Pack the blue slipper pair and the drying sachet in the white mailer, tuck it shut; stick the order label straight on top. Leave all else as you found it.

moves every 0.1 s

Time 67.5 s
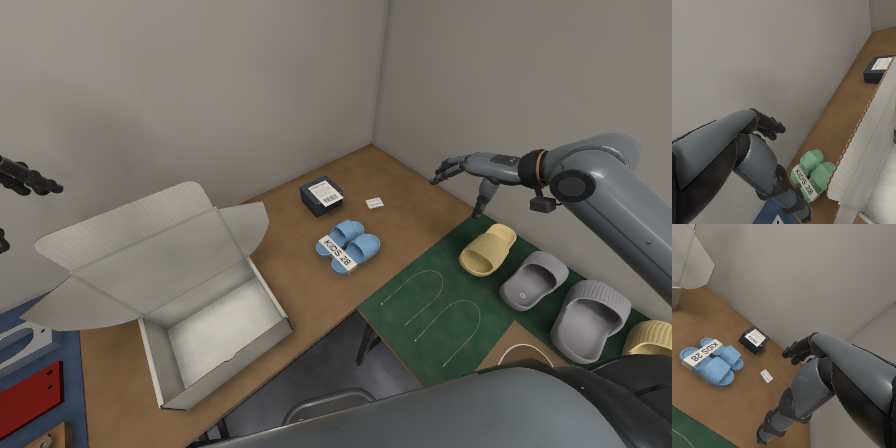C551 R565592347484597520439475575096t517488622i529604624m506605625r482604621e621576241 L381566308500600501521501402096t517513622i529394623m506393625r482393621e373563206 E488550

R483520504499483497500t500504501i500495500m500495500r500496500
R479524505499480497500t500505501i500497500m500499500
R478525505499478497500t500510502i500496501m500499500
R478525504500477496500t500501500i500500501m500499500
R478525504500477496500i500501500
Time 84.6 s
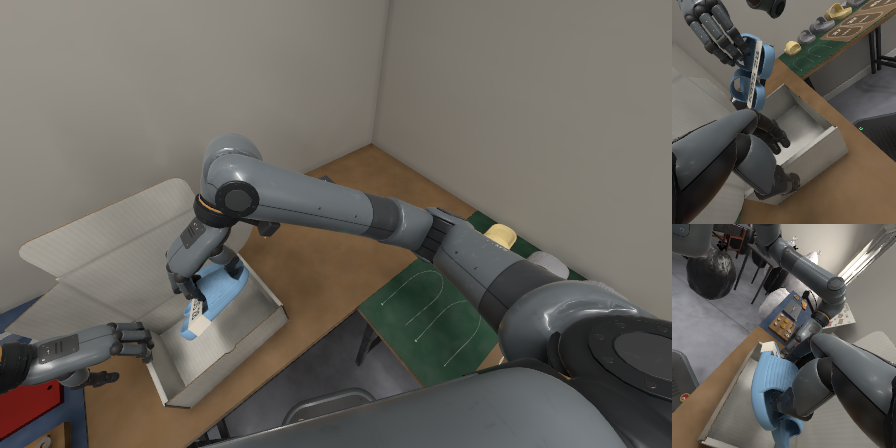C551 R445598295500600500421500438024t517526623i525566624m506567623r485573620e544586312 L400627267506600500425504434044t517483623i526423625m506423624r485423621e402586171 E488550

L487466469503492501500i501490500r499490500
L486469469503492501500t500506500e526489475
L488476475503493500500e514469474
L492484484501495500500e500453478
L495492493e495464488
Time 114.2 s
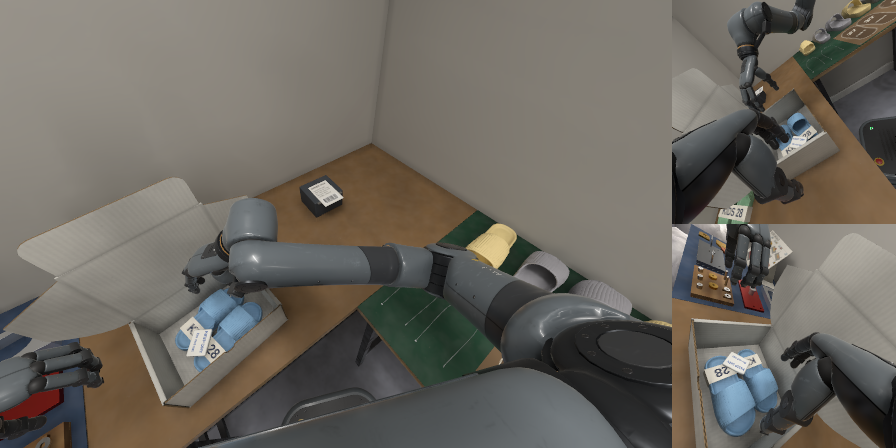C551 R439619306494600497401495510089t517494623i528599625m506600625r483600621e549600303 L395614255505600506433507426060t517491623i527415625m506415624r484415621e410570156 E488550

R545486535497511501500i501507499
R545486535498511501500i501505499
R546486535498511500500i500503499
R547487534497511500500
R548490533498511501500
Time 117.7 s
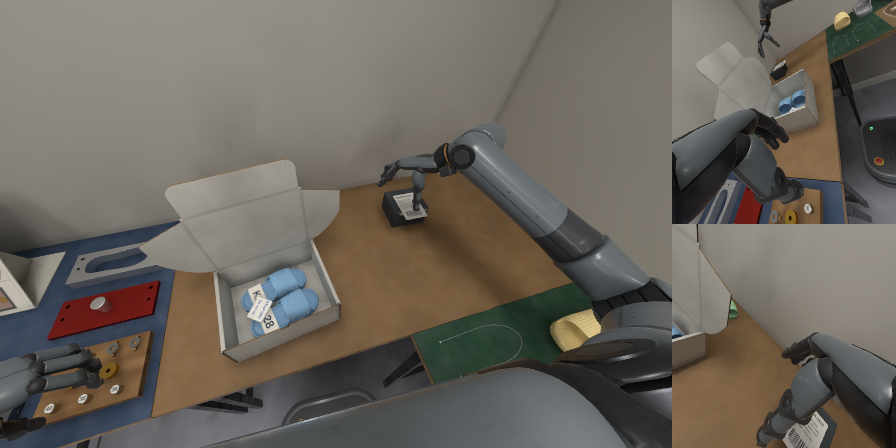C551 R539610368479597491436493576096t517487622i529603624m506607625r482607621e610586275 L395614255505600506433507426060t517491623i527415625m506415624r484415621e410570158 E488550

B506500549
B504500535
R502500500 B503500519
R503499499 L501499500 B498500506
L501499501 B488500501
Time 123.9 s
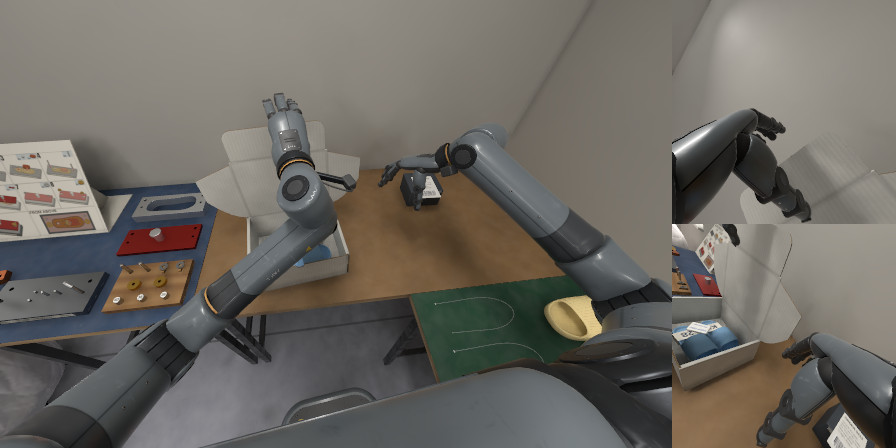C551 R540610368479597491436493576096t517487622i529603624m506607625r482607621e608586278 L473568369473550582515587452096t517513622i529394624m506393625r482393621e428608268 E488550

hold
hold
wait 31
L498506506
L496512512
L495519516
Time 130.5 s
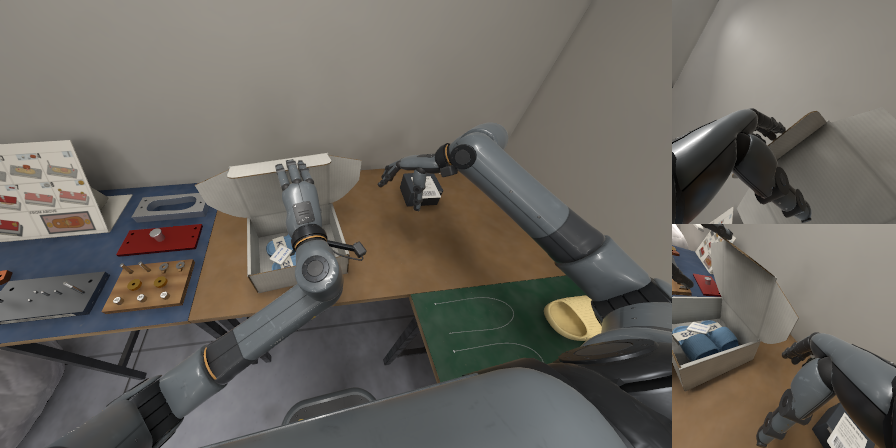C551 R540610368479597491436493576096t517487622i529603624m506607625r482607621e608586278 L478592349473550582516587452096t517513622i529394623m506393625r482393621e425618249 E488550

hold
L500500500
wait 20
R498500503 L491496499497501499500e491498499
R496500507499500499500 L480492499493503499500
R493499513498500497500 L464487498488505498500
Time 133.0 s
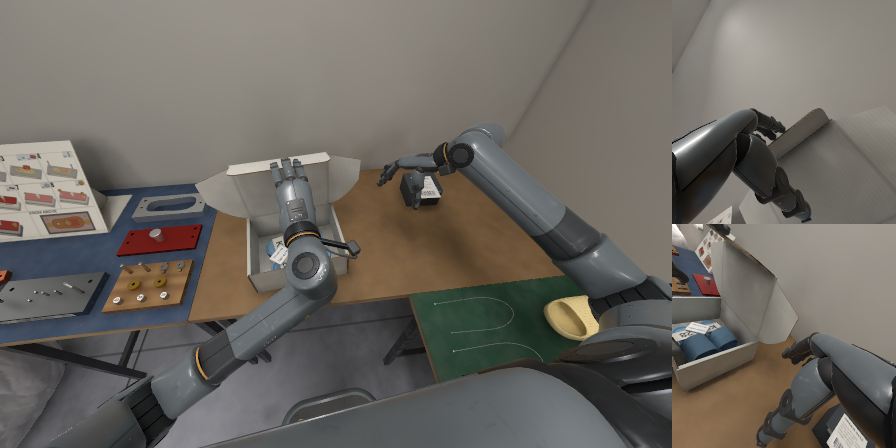C551 R539610369480597491436494576096t517487622i529603624m506607625r482607621e607586279 L474591349475554580515584448096t517513622i529393623m506393625r482393621e421617248 E488550

R490499518497500496500 L451483497483506497500
R488499520497501496500 L443478496481506496500e471491492
R488499521497501496500 L441477496480507496500e469486498
R489499522497500496500 L442478496479508496500e469483502
R489499522497500496500 L443482497479508496500e472481505
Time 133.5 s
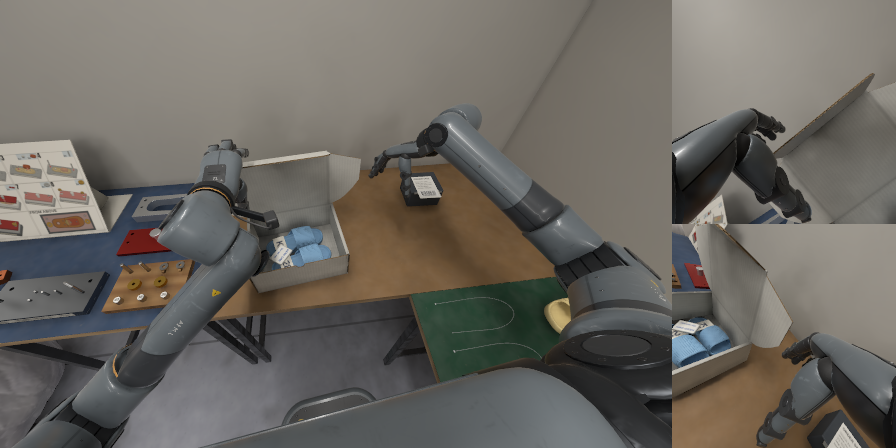C551 R534609380487598484436504577096t517487622i529603624m506607625r482607621e599583293 L445580346489580559511560421096t517513622i529393623m506393625r482393621e406611244 E488550

R489500522497500495500 L444491500479507497500e475481505
R489500522497501495500 L445502505479507497500
R489499522497501496500 L446516510479507496500
R488500522497500496500 L448525514479508495500
R489500522497500496500 L452530518480508496500
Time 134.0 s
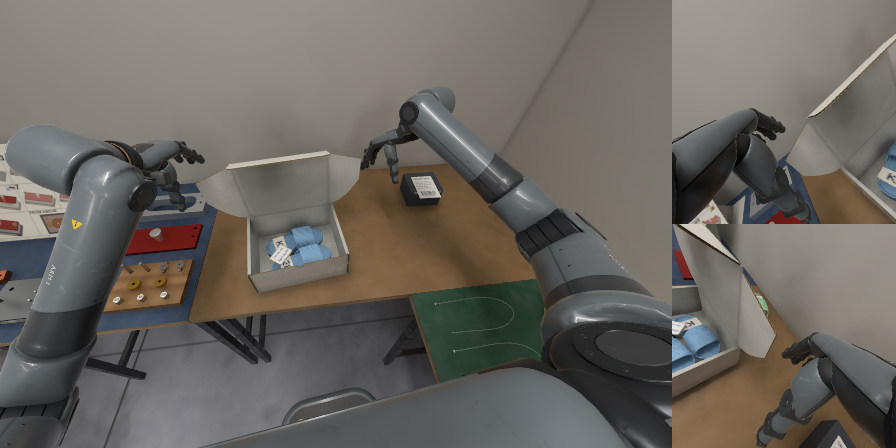C551 R528609391495597478437514576096t517487622i529603624m506607625r482607621e586579306 L416585348501597524501524403096t517513622i529393623m506393625r482393621e395602247 E488550

R489500522497501496500 L457533523480507496500
R488500520497501496500 L467535531479507496500
R487501518497500496500 L478536539479508497500
R485504514497500496500 L491535542481507497500
R485506509498500496500 L501533540483506498500
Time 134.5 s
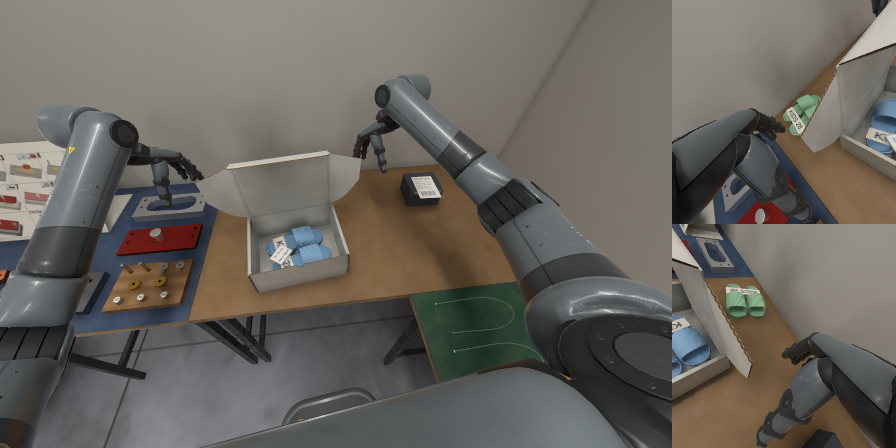C551 R522610400501596472438523575096t517487622i529603624m506607625r482607621e571573316 L401601362508599489488490401096t517513622i529393623m506393625r482393621e395588266 E488550

R488505504499500497500 L508524528487505499500
R492503500499500498500 L510514516492503500500
R495501498 L508506507497501500500
hold
hold
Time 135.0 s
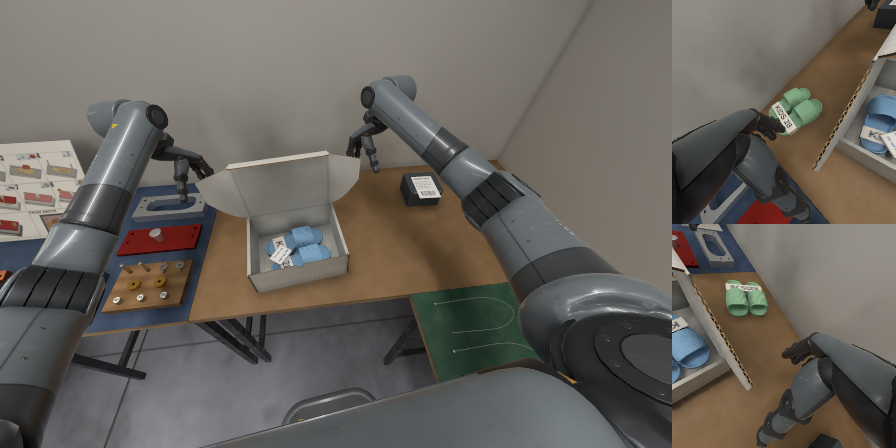C551 R517612402505595470439527575096t517487622i529603624m506607625r482607621e565571318 L403610373510595471481473406096t517513622i529393623m506393625r482393621e402580278 E488550

R500500500 L500501500500500501500
hold
hold
L500499500
hold
hold
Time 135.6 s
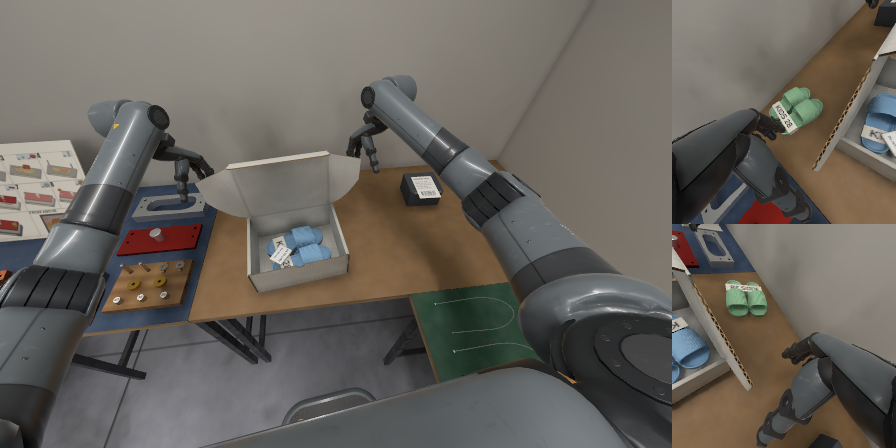C551 R517612402505595470439527575096t517487622i529603624m506607625r482607621e565572318 L403610373509595471481473406096t517513622i529393623m506393625r482393621e402580278 E488550

hold
hold
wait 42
R497500499 L503501500
R494500498499500500500 L506501501499500499500
R490501497498500499500 L511502502498500499500
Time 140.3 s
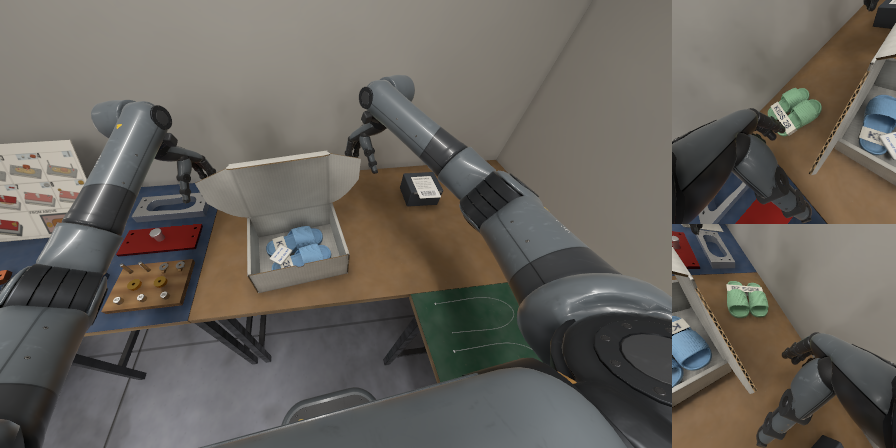C551 R515612401505595469440528575096t517487622i529603624m506607625r482607621e565572318 L405611373510595470481472406096t517513622i529393623m506393625r482393621e403580279 E488550

R487501496497501499500 L514502503498500500500
R487501494 L515502502498500500500
R489501492 L514501499
R492501490499501499500 L512501495499499500500
R495500488 L510500492
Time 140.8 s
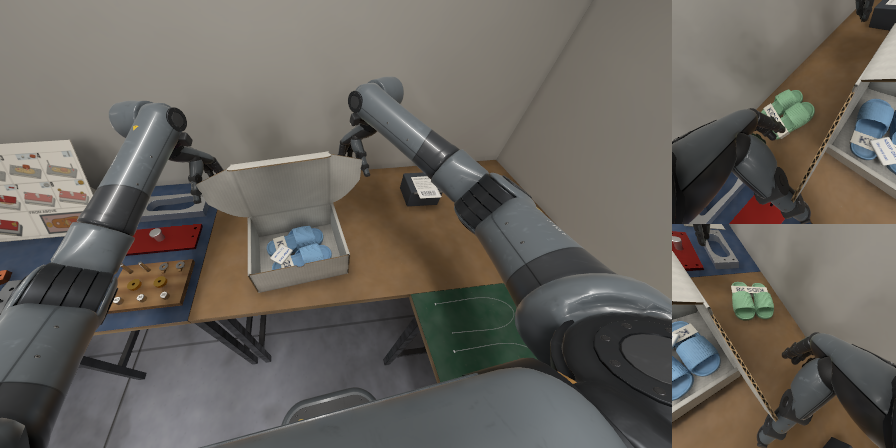C551 R510612397507594466441531575096t515486621i529603624m506607625r482607621e563573318 L412612372510594467482469407096t515514621i529393623m506393625r482393621e405581280 E488550

R497499487500502500500 L509499490500498501500
R497499486501503500500t503501501 L509499489500497501500t504499501
R497499483501504499500t505502501 L510499486501496501500t506498501
R497499480501505499500t507503502 L511499484501495501500t508497502
R496498478501507500500t508504503 L513498482501492501500t509496502
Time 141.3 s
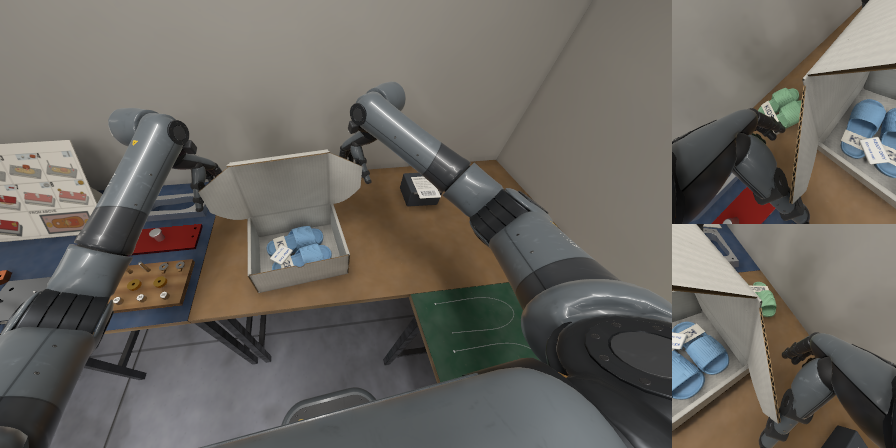C551 R510612389505594467446530579096t514485621i529603624m506607625r482607621e570578314 L416612365511594469488470405096t515515621i529393623m506393625r482393621e402588273 E488550

R494498477502510501500t508505503 L514498483501490500500t508496502
R493499478502514501500t507504502 L516499484501486500500t506496502
R491499479501518499500e512508491 L518499485501482502500
R491499481501521497500 L518500487499479504500t502497501
R490501484500523495500 L516501490497477504500
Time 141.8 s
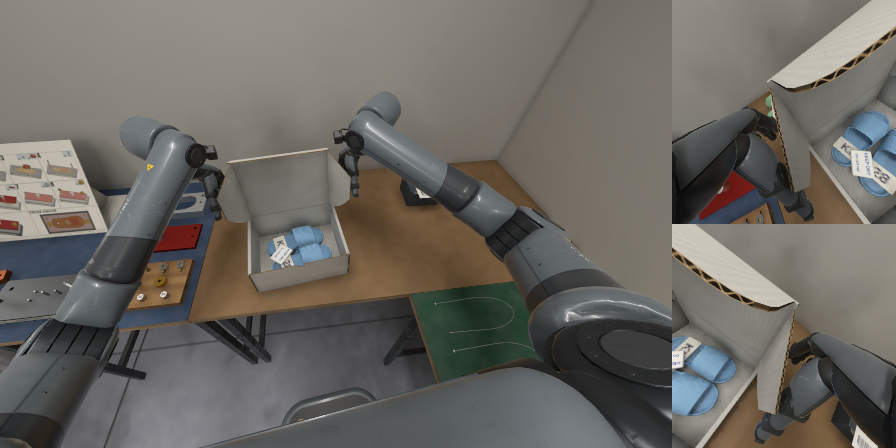C550 R506612378496595470472528592096t520489623i529603624m506607625r482607621e578583309 L425611357517595474518471406096t520512622i529393623m506393625r482393621e403596267 E488550

R490501487499524495500t501501500 L513502492497476504500
R491501489498524497500 L512502494497476503500t500498500
R491501491499523500500t500499500 L512502495499477500500
R491501492499521502500t499498500 L512501497501479498500t499499500
R492500493500518504500 L511500498502482496500
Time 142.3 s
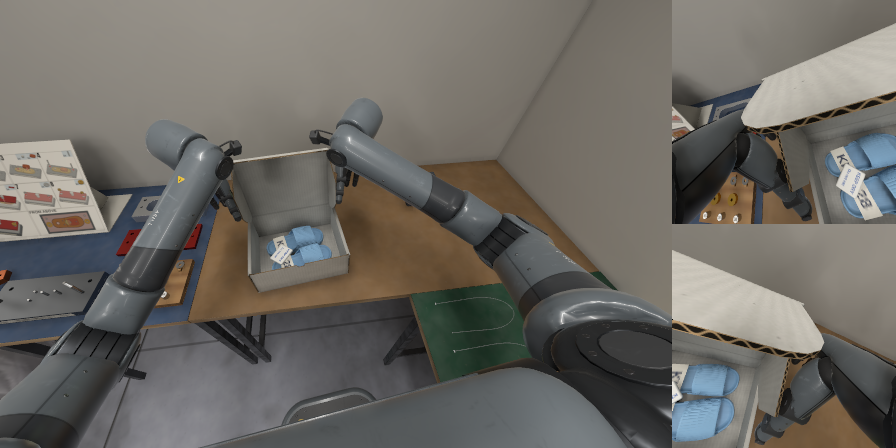C551 R501612373485594471512531594096t519487622i529604624m506607625r482607621e574586308 L431611355527595482554469421096t518511622i529393623m506393625r482393621e409600266 E488550

R494500495501513505500t499499500 L508500499502487496500t499500501
R499500500501503503500t499500500 L501500500502497498500
R504500504501492500500 L494500502501507500500t500502500
R511500509501481498500 L486500504500519502500t500502499
R515499513501473496500 L480499505499527504500t500502499
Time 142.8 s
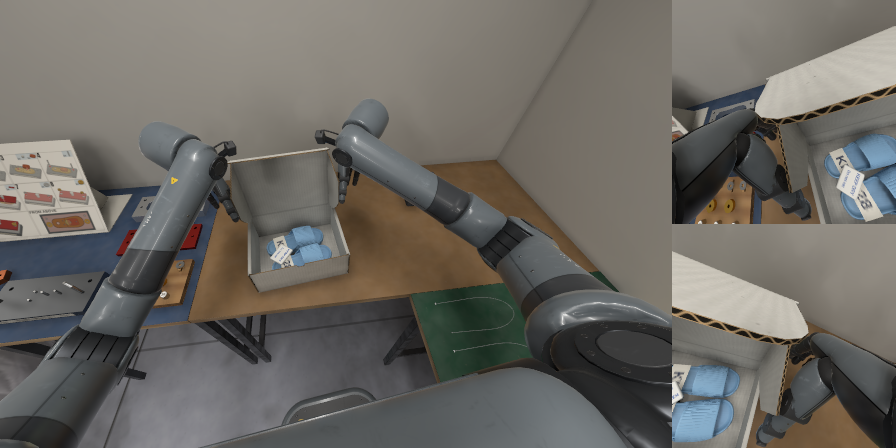C551 R503612374486595471500530596096t517487622i529604624m506607625r482607621e576587307 L428611356526595480544470415096t517511622i529393623m506393625r482393621e408601265 E488550

R517498516501470499500 L478498506501530502500t500502499
R515497517502469504500 L479496508504531497500t500502499
R510493516503471511500 L484493510508529491500
R504489514503474517500 L489489511511526486500t500501500
R500487513504477522500 L494487512513523482500
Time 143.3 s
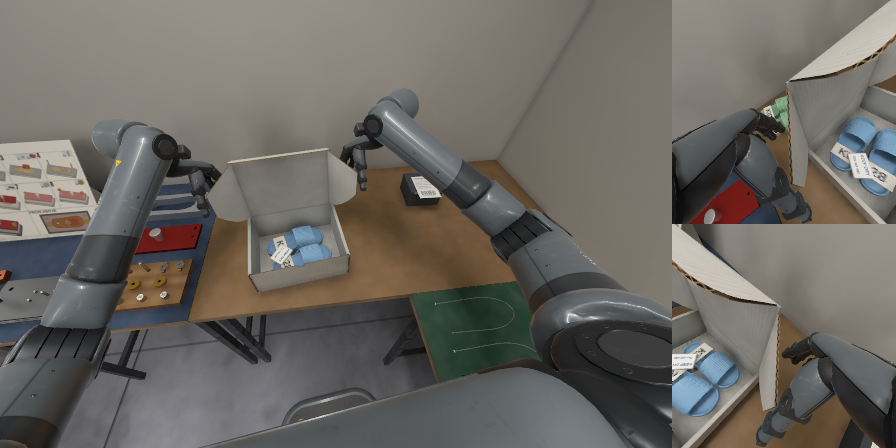C551 R508609382488594469451521585096t517487622i529604624m506607625r482607621e580583308 L420608360524595479496479402096t517514621i529393623m506393625r482393621e401596265 E488550

R496486512504479524500 L499486513514520479500t500499501
R491487512503483521500 L504487514512516482500
R488490511501487516500 L507490515509512486500
R488494508500493509500 L507495513505507491500
R490498504500497504500 L506498508502503496500
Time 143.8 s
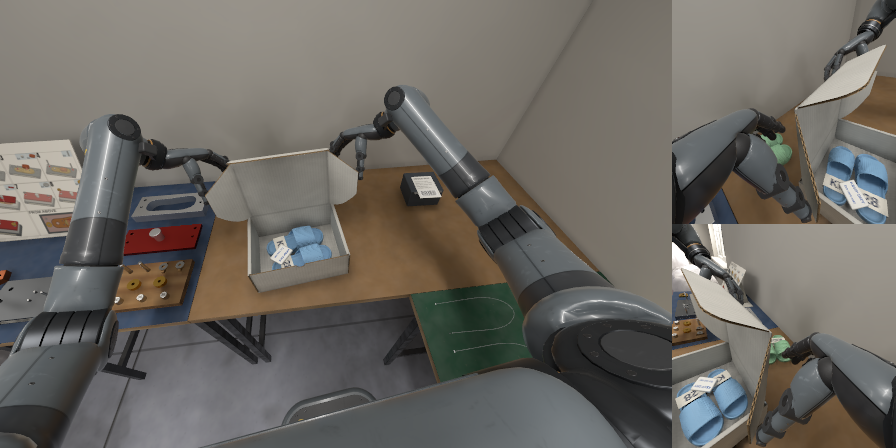C551 R502603388466588467426497567096t517487622i529604624m506607625r482607621e575583309 L423602368546588486466503406096t517513622i529393623m506393625r482393621e404594269 E488550

R495499501 L504499503
hold
hold
R500500500 L500500500
hold
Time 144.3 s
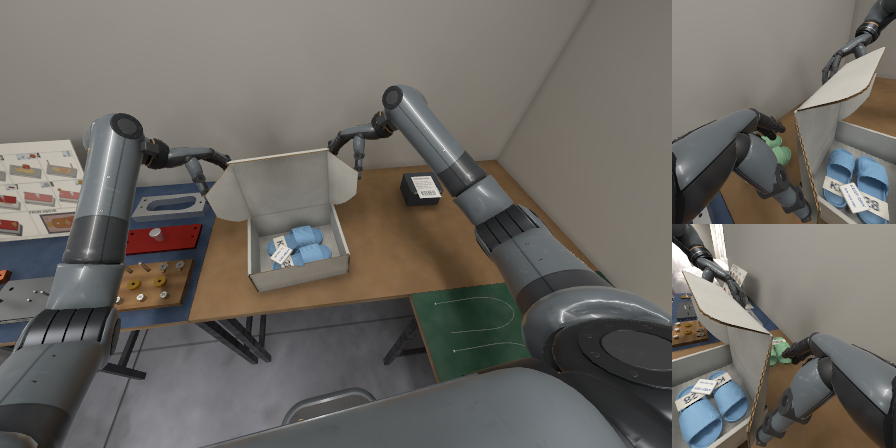C551 R501603388466588467426496567096t517487622i529604624m506607625r482607621e573583310 L424602368546588487465504406096t517513622i529393623m506393625r482393621e404593270 E488550

R497500499499501501500 L503500501499500499500
R494500497498501502500 L508499500498500497500
R491499492495500505500 L514499498498500493500
R488500488493500508500 L518499496498500490500
R485501484491501512500 L521501493498500486500
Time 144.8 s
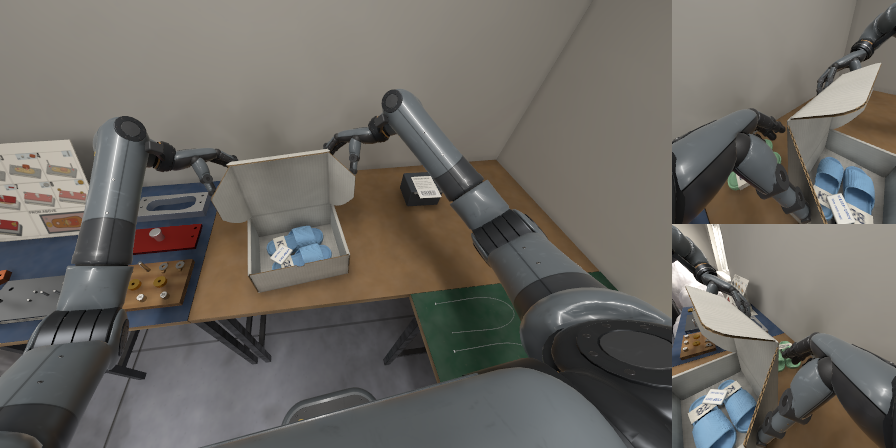C551 R496603384458581460426495568096t517487622i529604624m506607625r482607621e573585309 L430602367556581484466505406096t516513622i529393623m506393625r482393621e406595270 E488550

R484501482490500514500 L524501491498500483500
R484502481491500515500 L524503490498499483500t501500500
R484503482493500514500t500501500 L523504490500500485500
R488505480498500511500 L519506487502500489500
R492508478502500507500 L516507484505500494500
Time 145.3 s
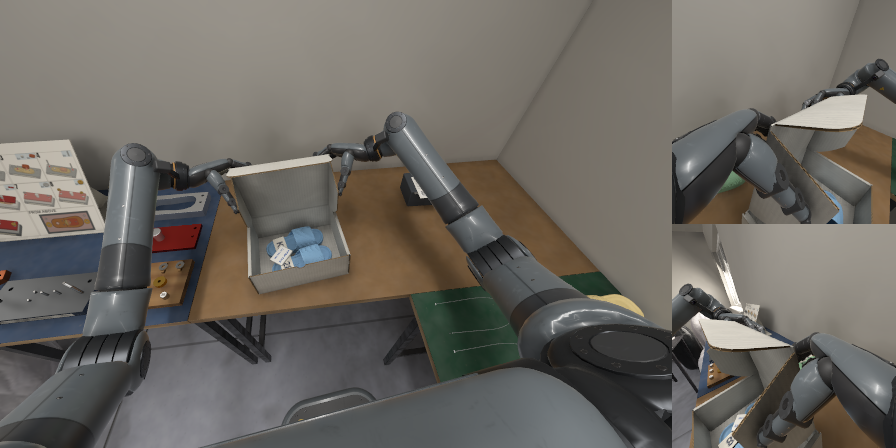C551 R488604373441565452428485568096t516486621i529604624m506607625r482607621e572595303 L442604362575565484468514406096t516514621i529393623m506393625r482393621e412604264 E488550

R497511476505500504500e513516479 L513511480507500498500t502498501
R501513475507500503500t502502501 L511513478508500501500
R503514476508500502500 L509514478508500502500
R502514480507500502500 L507514481507500501500t502498501
R501512486505499501500 L504512487505500501500
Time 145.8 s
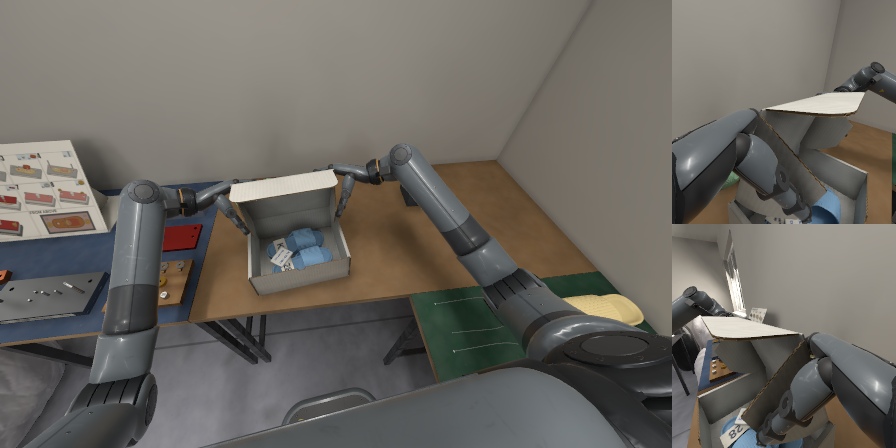C551 R489611363438567460429474566096t517487622i529605624m506607625r482607621e579604291 L447611352574567493467527409096t517513622i529393623m506393625r482393621e416614251 E488550

R501509491503500501500i500502500 L503508492
R500505495i500502499 L502504496501500500500
R500502498 Lt501498500i500501500
hold
hold
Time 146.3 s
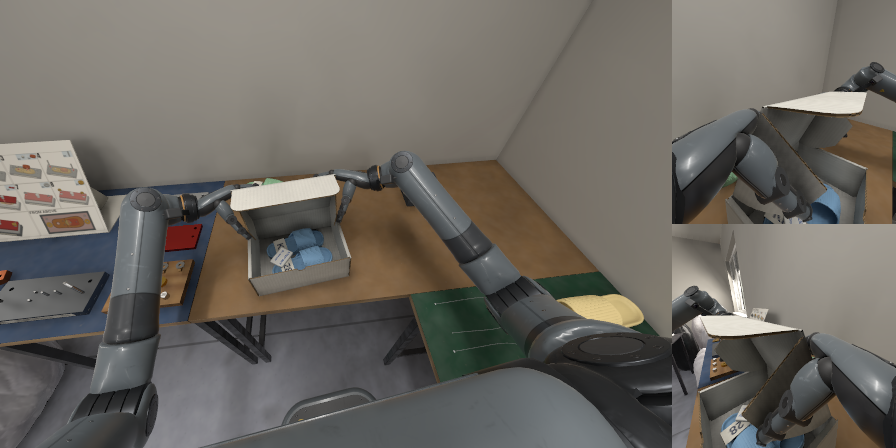C551 R489613361437568461429472565096t517487622i529608623m506607625r482607621e580605288 L448612350573568494467528410096t518513621i529393623m506393625r482393621e417616248 E488550

Lt500498501i500502501
Ri500499501 L500500499
R500502497501500500500 L500503497501500500500i500503501
R501506495502500500500t501502500i500498501 L501506495
R502512490503500501500 L502512490503500501500t500499500i500503501
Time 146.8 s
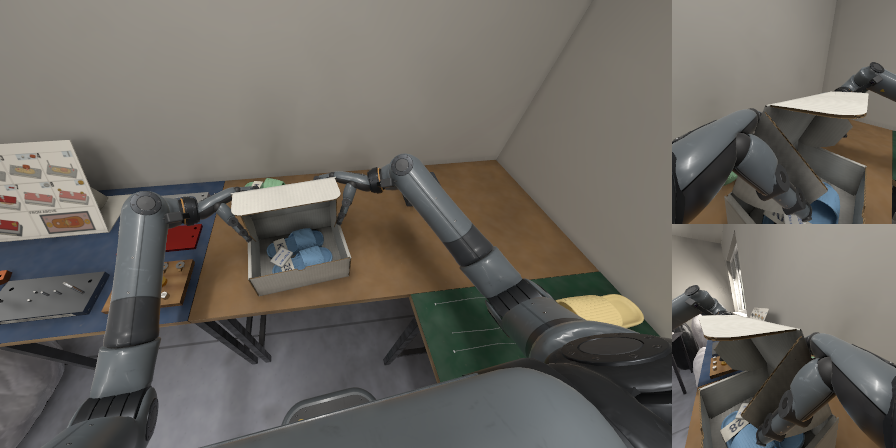C551 R489615360437568463429471564096t517488622i529608623m506607625r482607621e580606287 L448614349573568495467529410096t517512622i529393623m506393625r482393621e417616246 E488550

R504517487504500501500t501502500i500497501 L502518486504500501500i500504501
R508520488504500501500t501502500 L498521485504500501500t500499500
R512519492504500501500t501503501 L493520487504500501500
R517518497504499501500i500497501 L486518490504500501500i499506502
R520516501504499501500t501503501 L481517492504500501500i499508502
